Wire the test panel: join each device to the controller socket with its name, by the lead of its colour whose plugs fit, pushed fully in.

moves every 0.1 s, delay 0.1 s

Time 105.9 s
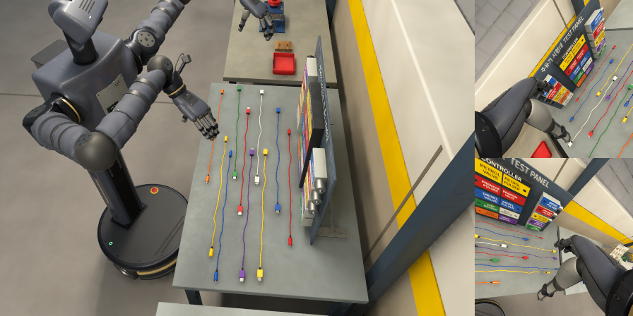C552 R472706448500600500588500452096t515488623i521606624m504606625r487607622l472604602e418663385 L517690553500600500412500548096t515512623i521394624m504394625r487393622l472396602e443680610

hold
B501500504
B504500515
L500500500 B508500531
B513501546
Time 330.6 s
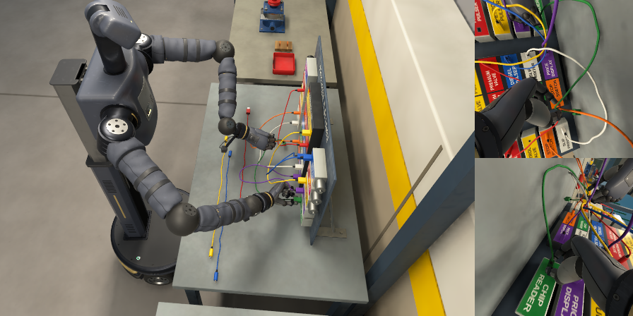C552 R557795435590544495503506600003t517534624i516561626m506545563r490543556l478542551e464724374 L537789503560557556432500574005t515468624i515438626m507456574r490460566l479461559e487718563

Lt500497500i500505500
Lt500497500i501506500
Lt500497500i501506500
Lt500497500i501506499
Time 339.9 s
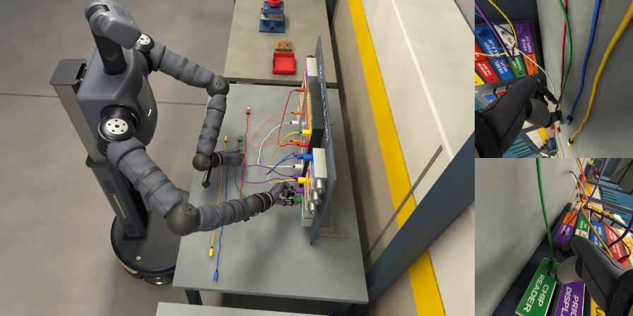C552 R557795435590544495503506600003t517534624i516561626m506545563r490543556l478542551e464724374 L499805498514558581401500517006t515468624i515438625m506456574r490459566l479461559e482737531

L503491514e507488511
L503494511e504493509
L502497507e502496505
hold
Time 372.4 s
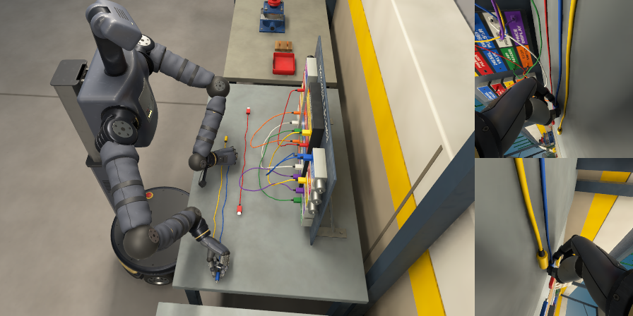C552 R484811368494557418600499492000t515537624i515560626m506544571r490540563l479539556e437726357 L493811503511557582401501513000t515463624i515440626m506456571r490460562l479461556e482738530

R499496502i503481493m500500497r500500497l500500498 L499497499e502494498
R500490506501499501500m500500497r500500497l500500498 L500492498m500500497r500499497l500500498e504488495
R502484510500498500500t502513495i501484494m500500497l500500498 L501486497t501490497i502514496m500500497l500500498e505484495
R505480519500496500500t502508497i502489496m500500497r500501497l500501498 L502482499500502500500t501493498i502510497m500500497r500499498l500500498e506483498
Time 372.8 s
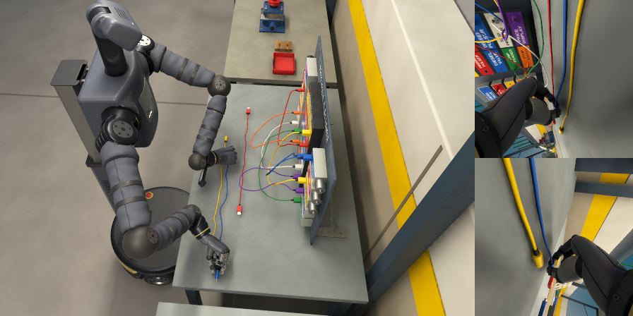C552 R484808369494557418600500493000t515536624i515560626m506544567r490540559l479540554e436725357 L493809502511557581401500513000t515464624i515441626m507456567r490460559l479460554e483736529

R508479528500493500500t501507498i501491497m500500497 L505480501500505500500m500500497l500499499
R511480538500491500500m500501498r499501499l500501499 L510480504500508500500m500499498r499499499e508484514
R514482544500489500500t501509498r499502500 L514479507500511500500i501509497r499498499l500499500e508485522
R516483547500488500500i501492498 L516479510500513500500e507488529
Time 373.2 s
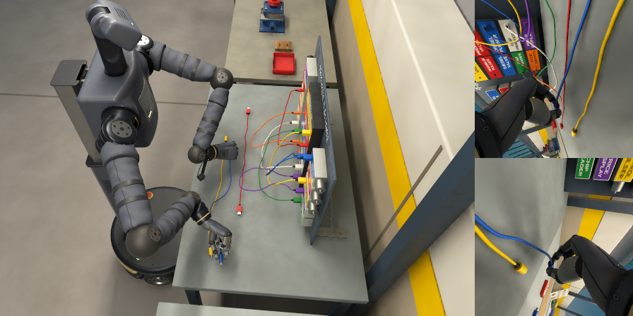C552 R488800382503558418600500504002t515535624i516559626m506545564r490541557l478541552e438725358 L496801503518557580402500521002t515465625i516441626m507456564r490458557l479459552e486728531

R516483548500487500500 L517479511500514500500e507483530
R515483549500487500500 L518478512500514500500
R515483548500487500500e527506517 L519477512500514500500
R516484547500486500500e528503519 L521476512500514500500
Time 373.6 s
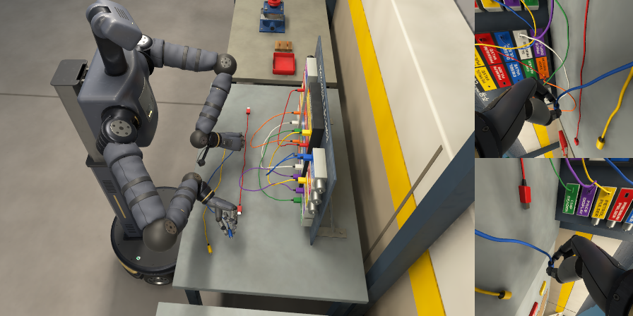C552 R495793403519558420597500523002t515536625i515560626m506545564r490542557l478541552e448728363 L504791508534557575409500541002t515465625i516441626m507455564r490457557l478459552e489720543

R517485547500485500500 L522475514500514500500e500476540
R518485547500484500500 L523473515500514500500e495485549
R518485548500483500500 L524472516500514500500t501490497
R517485548500482500500 L524471516500515500500t502489497i502511497l500500499
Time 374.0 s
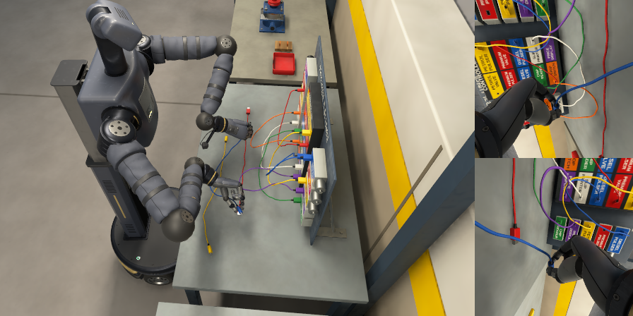C552 R503786423536557427590500544002t515536625i515560626m506545564r490542557l478541552e460729371 L514780513548557566419500559002t515465625i516441626m507455564r490457557l478459552e489710559

R517486546500483500500 L524471516500515500500t502487496i502513496m500500499r500500499
R518486545500483500500e522493519 L524471515500514500500t502486495i502514495l500499499e483473544
R518486546500483500500e521491520 L525471515499514500500t502484494i503516494e477483547
R518485547500483500500e519491519 L525472516499514500500t502483494i503518494e475484544
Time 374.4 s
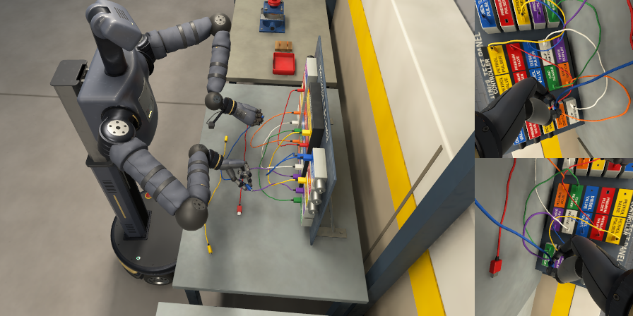C552 R512780444554557438576501566002t515536625i515560626m506545564r490542557l478541552e469728380 L525768519561557554434500575001t515464624i516441626m507455563r490457556l478458551e483697577

R518485547501483500500t501509497i502490497e517490519 L525472517500514500500i503517494e473482540
R519485546501483500500t501511496i502488496r500500499e516489518 L525472515500515500500e472488537
R519485545500483500500t501512496i502487496r500501499l500501499e515488518 L525472514500515500500t502484494e472491533
R521486544500483500500t501514495i502485495m500500499e514487518 L525473515500515500500e475487525
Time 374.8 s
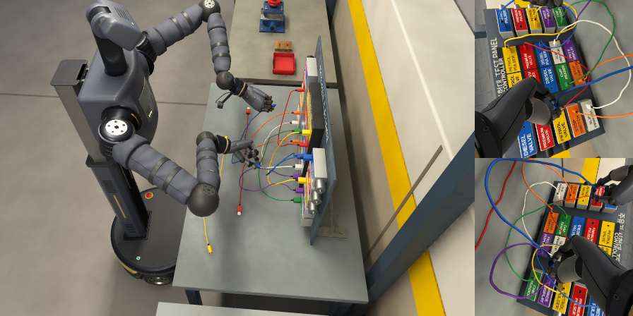C552 R520774464567557453557501582001t515536624i516560626m506545564r490542557l478541552e477723389 L536756525571557540451500587001t515464624i516441626m507455563r490457556l478458551e472690594

R524487543501483499500t502515495i503484494e513486517 L525473516499514500500e478482518
R528489540501484500500t502517494i503483493r500500499 L524474514499514500500
R531490538500485500500i503483494 L522475512500515500500
R534490537500486500500t502516494 L520478511500515500500t502486495i502516494
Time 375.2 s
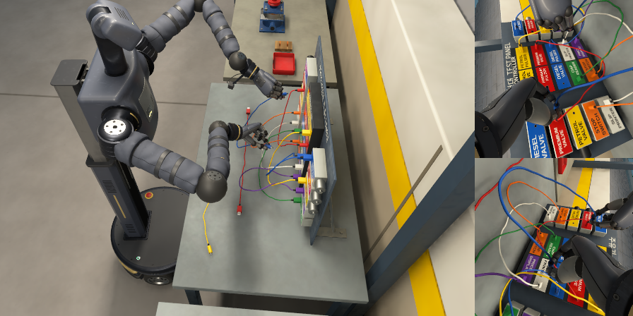C552 R531768483576557470536501593001t515536624i516559626m506545563r490543556l478542551e483718397 L547745531578557524471500596001t515464624i517441626m507455563r490457556l478458551e463684603

R536491537501486500500 L518480511499514500500t502484494i502518493
R538492536501487500500e510487523 L517480511499514501500t502486495i502515494
R537492534501489500500e510487527 L518480511500514500500t501491497i501510497r500499499
R534493530500491500500e509487528 L516482509500513500500t501492498i501508498r500499500
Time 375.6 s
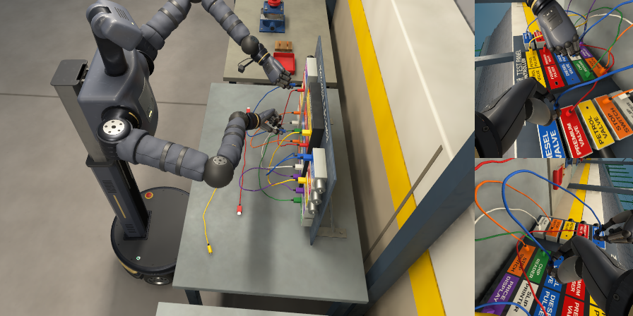C552 R547764500581557485518500598001t515536624i517559626m506545563r490543556l478542551e487713407 L555735536582557507491500600001t515465624i516441626m507455563r490457556l478458551e459673601

R529495525500493500500 L512486507500511500500t501491498r500500501e503491491
R521496518501496500500 L508490505500508500500m500500501l501501501e502499497
R513497511501498500500 L505494504500505500500e502502500
R506499505500498500500t502513496i501485495 L502497502e501503501
